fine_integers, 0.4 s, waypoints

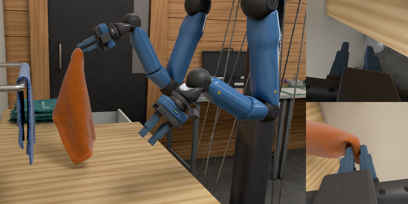R 573 -188 1262, 89 1 -46, 46 1 89, 13. L 441 257 1048, 68 0 -73, -73 0 -68, 29. Base. Camera 758 1178 1384, -33 -92 -23, -94 33 4
57320,-18827,126176,15424,15616,9521,1339,44122,25678,104775,-17842,17857,-7008,2949,0,0,0

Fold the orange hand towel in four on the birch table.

57309,-19223,126605,15470,15452,9528,693,44131,25691,104768,-17843,17857,-7009,2949,6,11,0
